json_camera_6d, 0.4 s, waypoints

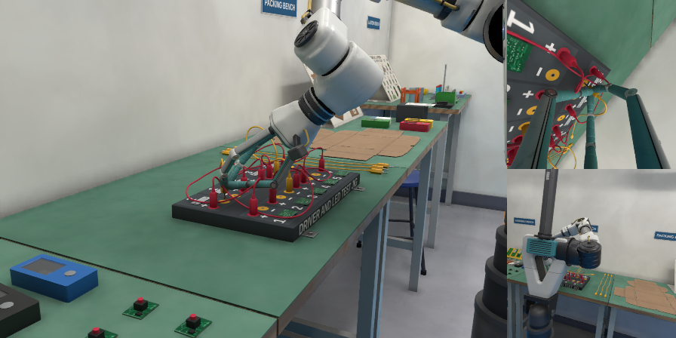R -44 26 865, -67 58 46, -62 -78 7, 1, tips 0 -2 196, 8 3 198, -9 3 199. Base. Camera 1102, 1 -97 -25
{"arm": {"position": [-0.044, 0.026, 0.865], "rotation": [-0.396, 0.236, -0.887, -0.625, -0.777, 0.072], "gripper": 0.001, "thumb": [0.000, -0.002, 0.196], "index": [0.008, 0.003, 0.198], "middle": [-0.009, 0.003, 0.199]}, "base": [0.000, 0.000, 0.000]}

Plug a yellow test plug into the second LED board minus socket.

{"arm": {"position": [-0.045, 0.035, 0.867], "rotation": [-0.396, 0.234, -0.888, -0.623, -0.778, 0.072], "gripper": 0.000, "thumb": [0.000, 0.001, 0.196], "index": [-0.005, -0.002, 0.193], "middle": [0.004, -0.002, 0.193]}, "base": [0.000, 0.000, 0.000]}
